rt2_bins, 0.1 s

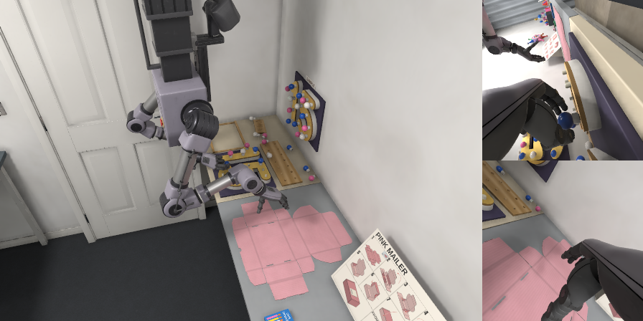R 295 -303 964, 1 -11 -99, 100 8 0, 96, tips 15 -12 123, 26 105 124, 5 106 125, -16 106 122, -40 102 103. L 217 162 872, 93 12 -35, -19 97 -17, 36, tips 15 -20 124, 23 -71 125, 5 -71 126, -12 -41 58, -28 -39 52. Base. Camera -141 -1256 2082, 23 74 -63, 95 -32 -2

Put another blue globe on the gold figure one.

0 128 128 128 128 128 128 0 128 128 128 128 128 128 128 128 128 128 128 128 128 128 128 128 128 130 129 128 127 158 128 128 128 128 127 128 128 127 128 128 129 130 128 128 129 128 128 128
